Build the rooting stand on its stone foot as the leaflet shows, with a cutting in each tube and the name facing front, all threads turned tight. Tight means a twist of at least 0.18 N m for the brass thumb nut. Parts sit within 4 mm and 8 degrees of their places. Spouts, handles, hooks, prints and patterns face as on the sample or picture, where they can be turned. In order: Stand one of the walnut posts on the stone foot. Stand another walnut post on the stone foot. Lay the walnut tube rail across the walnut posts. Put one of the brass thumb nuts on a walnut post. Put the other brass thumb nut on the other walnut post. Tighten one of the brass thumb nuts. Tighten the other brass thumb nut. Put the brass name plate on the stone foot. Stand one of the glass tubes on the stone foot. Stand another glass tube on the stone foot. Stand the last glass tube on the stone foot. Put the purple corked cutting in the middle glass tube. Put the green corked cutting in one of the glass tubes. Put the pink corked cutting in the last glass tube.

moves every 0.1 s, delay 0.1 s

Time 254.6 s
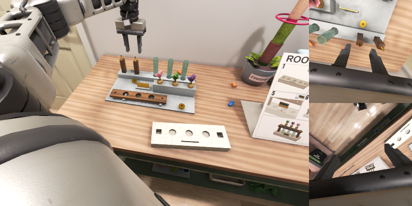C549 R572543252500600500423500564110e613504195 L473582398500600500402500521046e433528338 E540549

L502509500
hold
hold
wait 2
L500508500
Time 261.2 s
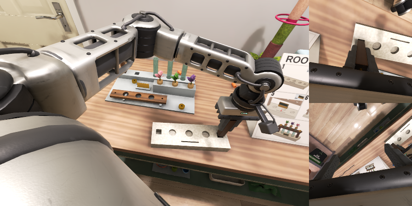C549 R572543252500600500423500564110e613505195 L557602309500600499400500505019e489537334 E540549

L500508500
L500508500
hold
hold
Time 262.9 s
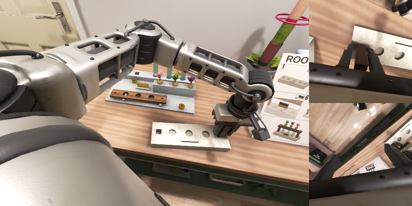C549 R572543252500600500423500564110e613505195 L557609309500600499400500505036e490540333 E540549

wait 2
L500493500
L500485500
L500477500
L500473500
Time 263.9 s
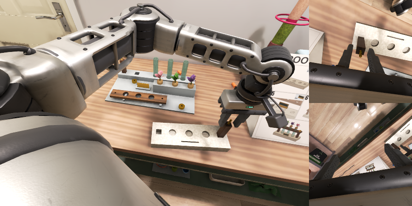C549 R572543252500600500423500564110e613505195 L557592309500600499400500505036e489531334 E540549

L492469507500497500500
L485469515500494500500
L472476527499489500500
L460486537499484500500
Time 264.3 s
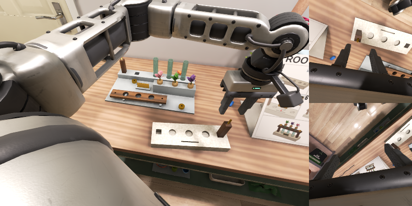C549 R572543252500600500423500564110e613505195 L551578314501600499400501498046e480525338 E540549

L454493542500481500500
L453497543500481501500e446498508
L453498544500481501500e450496503
L453499544500480501500
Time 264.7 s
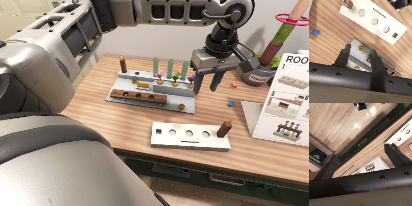C549 R572543252500600500423500564110e613505195 L531575332501600499405500470046e456524341 E540549

L453499543500480501500
L454499543500481500500
L454499544501481500500
L453499544501481501500
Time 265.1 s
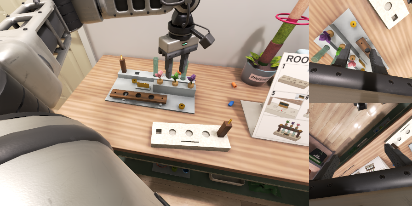C549 R572542252500600500423500564110e613504195 L513574349501600499416500446046e441524340 E540549

L453499543500481501500
L454499543500480500500
L454498544500480500500e481499492
L453498544500481501500e487497494
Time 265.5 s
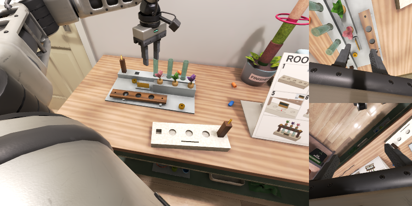C549 R572542252500600500423500564110e613504195 L492574369501600499436500423046e428526335 E540549

L453499543501481501500
L454501543501481501500
L455505542500481501500
L459511539500483501500
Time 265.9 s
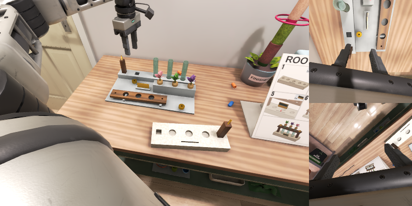C549 R572543252500600500423500564110e613505195 L470574388501600499462500408046e423526333 E540549

L471520528501487500500
L484527517501492500500
L493524508
L499517502
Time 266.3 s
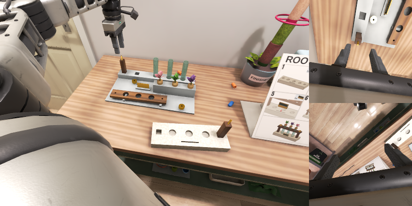C549 R572543252500600500423500564110e613505195 L456583401501600499482499402046e427529335 E540549

L501509500
hold
hold
hold
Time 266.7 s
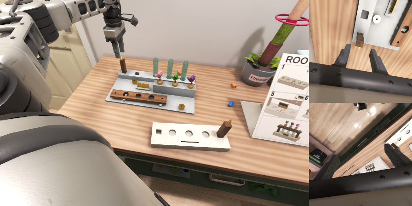C549 R572543252500600500423500564110e613505195 L456587401500600500482500402046e427530335 E540549

L501507501500498500500
L502516502501497501500
L502527502
L501534501500500500500
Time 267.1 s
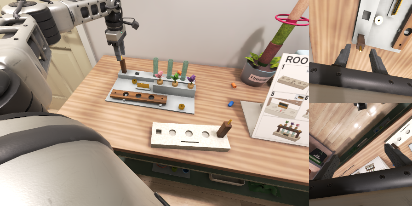C549 R572543252500600500423500564110e613505195 L457594402499600500484500401046e428532336 E540549

L500536500
L500533500
L500524500
L500515500
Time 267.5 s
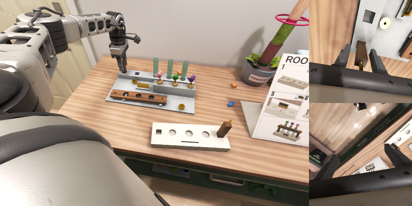C549 R572543252500600500423500564110e613505195 L457608402500600500484500401046e431537336 E540549

L500507499
hold
hold
L500500501500500500464
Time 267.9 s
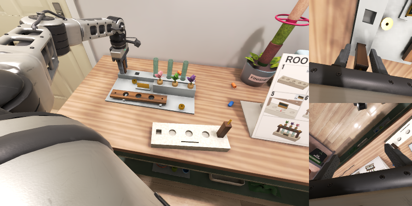C549 R572543252500600500423500564110e613505195 L457609401500600500484500401046e431538336 E540549

hold
hold
hold
hold
hold
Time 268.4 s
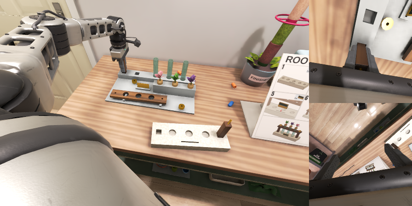C549 R572543252500600500423500564110e613505195 L457609402500600500484500401019e431538336 E540549

L500495500
L500489500
L500482500
L501477498
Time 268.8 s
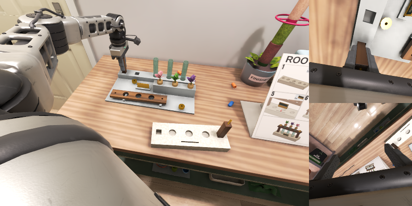C549 R572543252500600500423500564110e613505195 L457605402500600500484500401019e430536336 E540549

L504471492
L508469483500499500500e483484495
L515475468
L522484455499498500500
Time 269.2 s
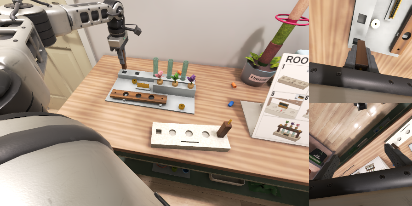C549 R572543252500600500423500564110e613505195 L460593396500600501485501401019e425531334 E540549

L526492449499498500500
L527496446499498500500
L527498445
L527498445499498499500
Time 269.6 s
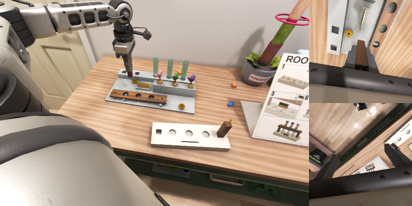C549 R572543252500600500423500564110e613505195 L473590370499600501488501401019e414530328 E540549

L528499446499498499500
L528499446499498500500
L528499445499498500500
L527498445499498500500
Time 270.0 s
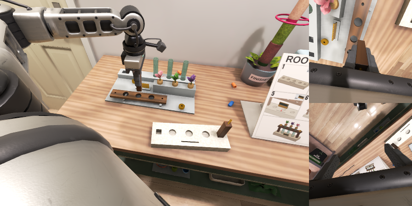C549 R572543252500600500423500564110e613505195 L483589349500600500490500400019e414530328 E540549

L528499446499498500500e519498513
L528500447500498500500e526498515
L527504448500498500500e532500517
L524511452
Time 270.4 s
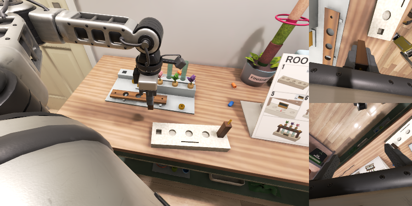C549 R572543252500600500423500564110e613505195 L497589323499600501494501400019e426530335 E540549

L517520466499499499500
L510526480
L504524491499499500500
L501517498
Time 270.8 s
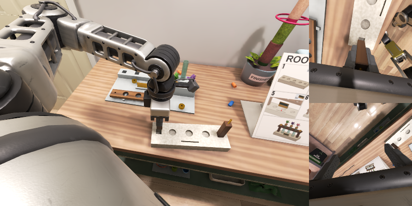C549 R572543252500600500423500564110e613504195 L502599312500600500495500400019e436534338 E540549

L500509501
hold
L500500500
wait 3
L499501500
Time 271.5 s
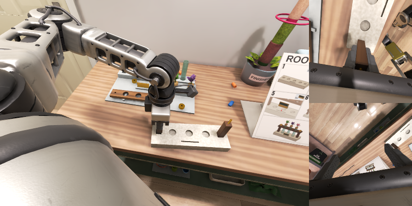C549 R572543252500600500423500564110e613504195 L502601312500600500495500400019e436535338 E540549

L498503499501501500500
L498506499
L500508500
L500509501
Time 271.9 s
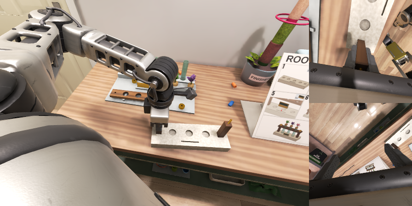C549 R572543252500600500423500564110e613504195 L501603312500600501494501400019e436536338 E540549

L500508500
L500507500
hold
hold
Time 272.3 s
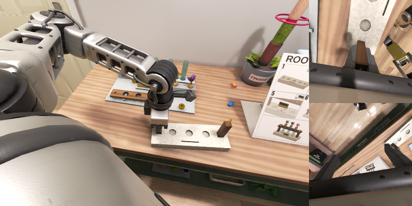C549 R572543252500600500423500564110e613504195 L502604312500600501494501400019e436537338 E540549

L500511500
L500517500
L500520500
L500519500
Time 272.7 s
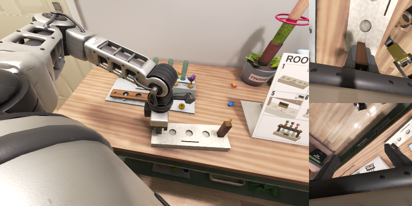C549 R572543252500600500423500564110e613504195 L502607312500600501494501400019e436538338 E540549

L500514500
hold
hold
L500506500
L500501500499500500517
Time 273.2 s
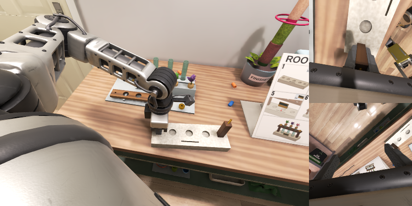C549 R572543252500600500423500564110e613505195 L502609312500600501494501400019e436539338 E540549

hold
L500500500
L500500500
hold
hold
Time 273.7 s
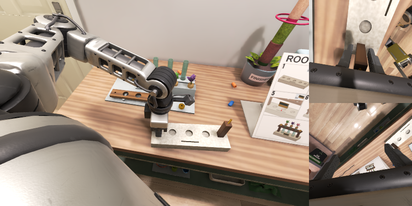C549 R572542252500600500423500564110e613504195 L502609312500600500494500400036e436539338 E540549

L500493501
L500484501
L500477500
L500473499
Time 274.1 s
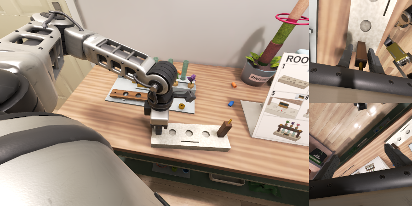C549 R572543252500600500423500564110e613504195 L501603312500600500494500400036e435536338 E540549

L500472500e500485500
L500472500
L500471500
L499472501500500500524
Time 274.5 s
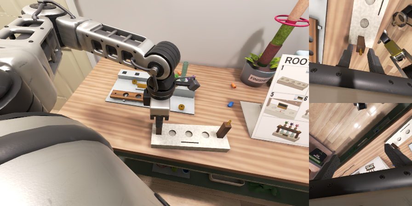C549 R572544252500600500423500564110e613505195 L502591312500600500494500400036e434531338 E540549

L498475507
L495480515
L491494528500502500500
L487508538500503500500
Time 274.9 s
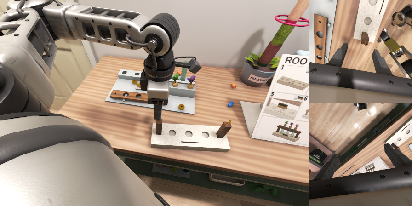C549 R572544252500600500423500564110e613505195 L500582317500600500494500400060e431528337 E540549

L486516543500503500500
L485519544500503500500
L485519544500503500500
L485519544501503500500
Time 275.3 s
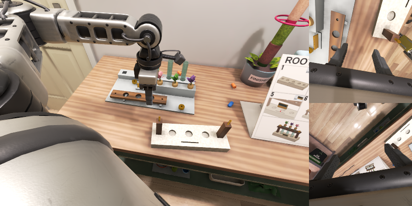C549 R572544252500600500423500564110e613505195 L493589336500600500489500401060e422530333 E540549

L486522542501503500500
L487525540
L490529530500502500500
L494531518
